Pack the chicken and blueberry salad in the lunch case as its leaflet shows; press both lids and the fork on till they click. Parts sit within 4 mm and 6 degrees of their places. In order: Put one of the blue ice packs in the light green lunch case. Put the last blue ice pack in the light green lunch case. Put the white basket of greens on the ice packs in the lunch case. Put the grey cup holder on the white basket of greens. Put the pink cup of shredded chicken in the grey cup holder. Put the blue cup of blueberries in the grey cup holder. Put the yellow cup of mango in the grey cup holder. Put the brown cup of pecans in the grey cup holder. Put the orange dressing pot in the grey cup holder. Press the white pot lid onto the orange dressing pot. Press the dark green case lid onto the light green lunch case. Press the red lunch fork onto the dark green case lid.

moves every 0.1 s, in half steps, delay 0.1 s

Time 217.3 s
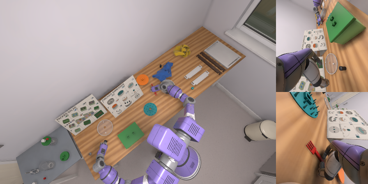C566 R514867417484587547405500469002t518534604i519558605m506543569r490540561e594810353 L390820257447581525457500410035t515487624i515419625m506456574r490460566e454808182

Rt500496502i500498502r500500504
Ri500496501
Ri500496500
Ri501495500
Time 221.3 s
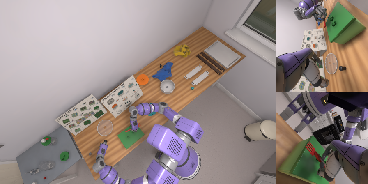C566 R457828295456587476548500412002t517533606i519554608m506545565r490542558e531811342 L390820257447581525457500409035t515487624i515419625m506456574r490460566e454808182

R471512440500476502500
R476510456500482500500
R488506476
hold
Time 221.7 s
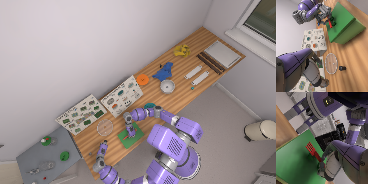C566 R451831283461587469562500421002t517533606i519554608m506545565r490542558e520808333 L390820257447581525457500409035t515487624i515419625m506456574r490460566e454808182

R500500500500500502500
hold
R500500500
R502502500498500498500e502494506
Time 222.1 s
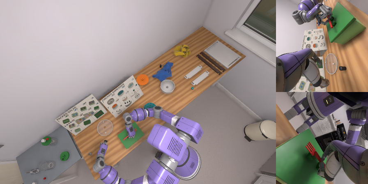C566 R451831282460587469562500421002t517533606i519554608m506545565r490542558e519808332 L390820257447581525457500410035t515487624i515419625m506456574r490460566e454808182

R504504500494502494500e502490510
R506506500488504488500e502490512
R504510500
R502512502
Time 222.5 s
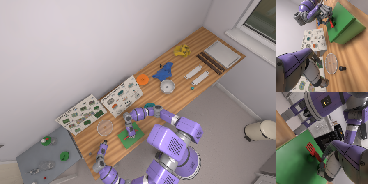C566 R452832282465587465560492420002t517533606i519554608m506545565r490542558e519807334 L390820257447581525457500410035t515487624i515419625m506456574r490460566e454807182

R500514500
R500514500
R500512500
R500510500
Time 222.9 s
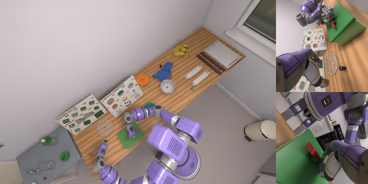C566 R452835282465587465560492420002t517533606i519554608m506545565r490542558e520808334 L390820257447581525457500410035t515487624i515419625m506456574r490460566e454808182

hold
R500502500
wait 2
R500504500t501503499i501494496
R500508498t501504498m500500499r500501499
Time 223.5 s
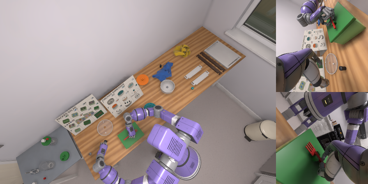C566 R452836282465587465560492420002t517533606i519554608m506545565r490542558e520808333 L390820257447581525457500410035t515487624i515419625m506456574r490460566e454808182

R498508498i501493495m500500498
R500510498t501505497i502491494
Rt501507497i502490494
Rt501508496i502488493r500500499
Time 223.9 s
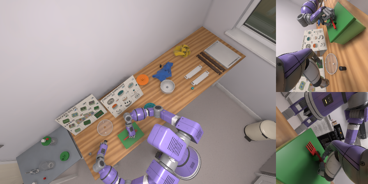C566 R452836282464587465560492420001t517534606i521555607m506545563r490543557e520808333 L390820257447581525457500410035t515487624i515419625m506456574r490460566e454807182

R502504498t501509496i500487492
R504502500t502511495i500486491
R502500498t503512494i502485490
Ri503485489m500500499
hold
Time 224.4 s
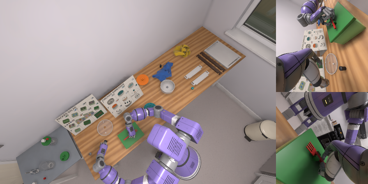C566 R452836282465587465560492420000t516534606i519555608m506545563r490543556e520809333 L390820257447581525457500410035t515487624i515419625m506456574r490460566e454808182

hold
Rt502506497i502492495
Rt501500500i501500500m500500501
Rt500499500i500501500
Rt499498500i499502500
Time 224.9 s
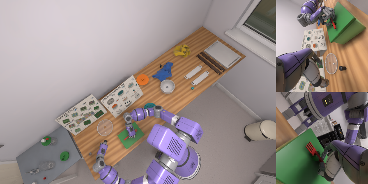C566 R452836282465587465560492420001t517534606i521555608m506545563r490543556e520808333 L390820257447581525457500410035t515487624i515419625m506456574r490460566e454808182

Rt499497500i499503500
Rt500497501i499503500
Rt500492500i498510500m500499504r500499504
Rm500500506r500497506
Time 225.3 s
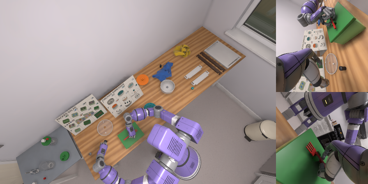C566 R452836282465587465560492420006t516530607i519558608m506545564r490543556e520809333 L390820257447581525457500410035t515487624i515419625m506456574r490460566e454808182

Rt501497500m500500506r500497507
Rt501502500m500500506r500499505
Rm500499505r500500504
hold
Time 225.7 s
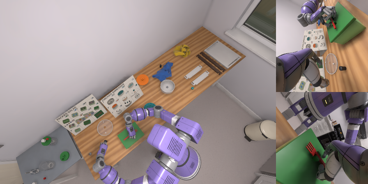C566 R452836282465587465560492420014t517527607i518566608m506544572r490540564e520809333 L390820257447581525457500410035t515487624i515419625m506456574r490460566e454808182

Rr500500502
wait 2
R500484500t500494500i499506499
R500466500t498489501i498510499
R502446502
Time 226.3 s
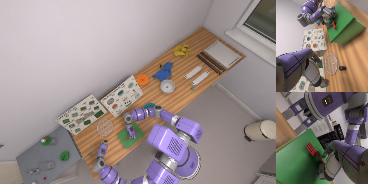C566 R452835282465587465560492420014t517526606i518568608m506543574r490540566e520808333 L390820257447581525457500410035t515487624i515419625m506456574r490460566e454808182

R504436504t499495500i499505500
R508424510e492460520
R512422514e498448532
R518428518e502454532
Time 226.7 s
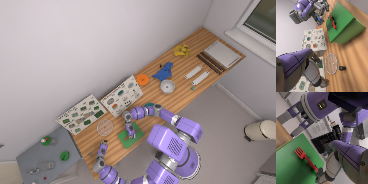C566 R453822283465587465560492420028t516517607i516576607m506543574r490540566e518802336 L390820257447581525457500410035t515487624i515419625m506456574r490460566e454807182

R520438520e506468524
R520454520
R520468520
R512488512
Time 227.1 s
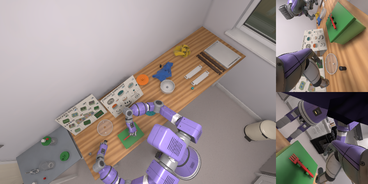C566 R457808287465587465560493420028t516517607i516577607m506543574r490540566e520795342 L390820257447581525457500410035t515487624i515419625m506456574r490460566e454807182

R504496504
hold
hold
hold
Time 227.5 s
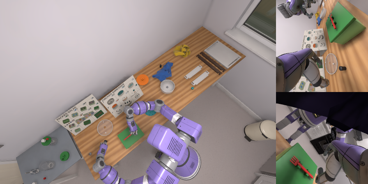C566 R459807289465587465560492420028t516517607i516577607m506543574r490540566e521794343 L390820257447581525457500410035t515487624i515419625m506456574r490460566e454808182

hold
hold
hold
hold
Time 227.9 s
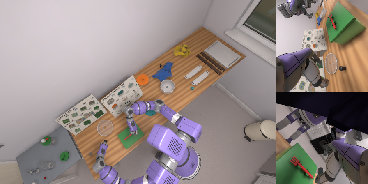C566 R459807289465587465560492420028t516517607i516577607m506543574r490540566e521794343 L390820257447581525457500410035t515487624i515419625m506456574r490460566e454807182

hold
